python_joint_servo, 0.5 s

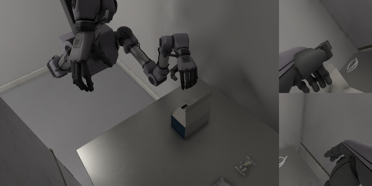R joints 125 -17 17 -26 -115 68, 597 -153 1325, 26 13 -96, 45 -89 0, 96, tips 15 -12 123, 26 105 124, 5 106 125, -16 106 122, -40 102 103. L joints 61 2 105 33 -97 -7, 647 174 1086, 46 -29 -84, -71 45 -55, 0, tips 55 -91 68, 21 -47 121, 5 -49 120, -11 -47 116, -29 -49 106. Torso joints 225. Camera 1103 -281 1753, -61 31 -73, 56 82 -12
right.servo_j([2.187, -0.292, 0.293, -0.457, -2.012, 1.188])
right.gripper.move(0.096)
right.move_thumb(0.015, -0.012, 0.123)
right.move_index(0.026, 0.105, 0.124)
right.move_middle(0.005, 0.106, 0.125)
right.move_ring(-0.016, 0.106, 0.122)
right.move_little(-0.040, 0.102, 0.103)
left.servo_j([1.061, 0.043, 1.834, 0.571, -1.700, -0.123])
left.gripper.move(0.000)
left.move_thumb(0.055, -0.091, 0.068)
left.move_index(0.021, -0.047, 0.121)
left.move_middle(0.005, -0.049, 0.120)
left.move_ring(-0.011, -0.047, 0.116)
left.move_little(-0.029, -0.049, 0.106)
torso.move(0.225)

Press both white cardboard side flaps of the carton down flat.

right.servo_j([2.186, -0.293, 0.296, -0.458, -2.013, 1.187])
left.servo_j([0.977, 0.046, 1.821, 0.572, -1.598, -0.171])
left.move_index(0.020, -0.047, 0.121)
left.move_little(-0.028, -0.049, 0.106)
